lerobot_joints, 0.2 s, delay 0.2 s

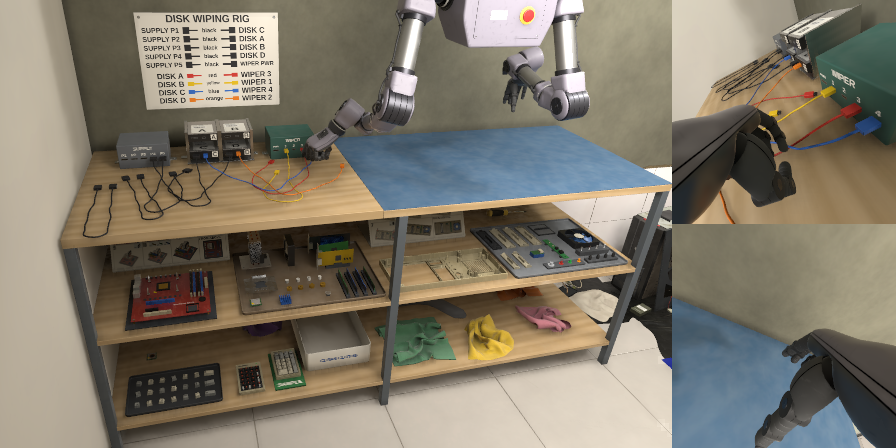R joints -27 6 134 -9 -73 24, 321 -321 187, 0 0 -100, 94 -34 0, 96, tips 15 -12 123, 26 105 124, 5 106 125, -16 106 122, -40 102 103. L joints -28 16 98 -25 -69 114, 250 467 34, 19 0 -98, 6 -100 1, 5, tips 16 -32 108, 22 -61 109, 5 -44 74, -11 -40 66, -27 -38 59. Torso joints 664. Base. Camera -1478 866 736, 85 -24 -47, -25 -97 3
{"right_j1.pos": -26.8, "right_j2.pos": 6.0, "right_j3.pos": 133.7, "right_j4.pos": -9.4, "right_j5.pos": -72.5, "right_j6.pos": 24.3, "right_grip.pos": 100, "right_thumb_x.pos": 15.0, "right_thumb_y.pos": -12.0, "right_thumb_z.pos": 123.1, "right_index_x.pos": 25.9, "right_index_y.pos": 105.4, "right_index_z.pos": 124.4, "right_middle_x.pos": 5.0, "right_middle_y.pos": 106.3, "right_middle_z.pos": 125.3, "right_ring_x.pos": -16.1, "right_ring_y.pos": 106.2, "right_ring_z.pos": 121.7, "right_little_x.pos": -39.7, "right_little_y.pos": 102.0, "right_little_z.pos": 103.2, "left_j1.pos": -28.5, "left_j2.pos": 16.2, "left_j3.pos": 98.3, "left_j4.pos": -25.3, "left_j5.pos": -68.9, "left_j6.pos": 114.5, "left_grip.pos": 5, "left_thumb_x.pos": 15.6, "left_thumb_y.pos": -32.1, "left_thumb_z.pos": 108.1, "left_index_x.pos": 22.1, "left_index_y.pos": -60.5, "left_index_z.pos": 109.4, "left_middle_x.pos": 5.0, "left_middle_y.pos": -44.0, "left_middle_z.pos": 74.1, "left_ring_x.pos": -11.3, "left_ring_y.pos": -39.7, "left_ring_z.pos": 66.4, "left_little_x.pos": -27.1, "left_little_y.pos": -37.9, "left_little_z.pos": 59.4, "t1.pos": 663.6, "forward.pos": 0.0, "left.pos": 0.0, "turn_left.pos": 0.0}

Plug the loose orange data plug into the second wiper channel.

{"right_j1.pos": -26.8, "right_j2.pos": 5.9, "right_j3.pos": 133.7, "right_j4.pos": -9.4, "right_j5.pos": -72.5, "right_j6.pos": 24.2, "right_grip.pos": 100, "right_thumb_x.pos": 15.0, "right_thumb_y.pos": -12.0, "right_thumb_z.pos": 123.1, "right_index_x.pos": 25.9, "right_index_y.pos": 105.4, "right_index_z.pos": 124.4, "right_middle_x.pos": 5.0, "right_middle_y.pos": 106.3, "right_middle_z.pos": 125.3, "right_ring_x.pos": -16.1, "right_ring_y.pos": 106.2, "right_ring_z.pos": 121.8, "right_little_x.pos": -39.7, "right_little_y.pos": 102.0, "right_little_z.pos": 103.2, "left_j1.pos": -32.9, "left_j2.pos": 4.0, "left_j3.pos": 101.4, "left_j4.pos": -37.4, "left_j5.pos": -63.7, "left_j6.pos": 108.6, "left_grip.pos": 5, "left_thumb_x.pos": 15.5, "left_thumb_y.pos": -32.2, "left_thumb_z.pos": 108.1, "left_index_x.pos": 22.0, "left_index_y.pos": -60.8, "left_index_z.pos": 109.0, "left_middle_x.pos": 5.0, "left_middle_y.pos": -44.0, "left_middle_z.pos": 74.2, "left_ring_x.pos": -11.5, "left_ring_y.pos": -39.7, "left_ring_z.pos": 66.5, "left_little_x.pos": -27.2, "left_little_y.pos": -38.0, "left_little_z.pos": 59.5, "t1.pos": 663.6, "forward.pos": 0.0, "left.pos": 0.0, "turn_left.pos": 0.0}
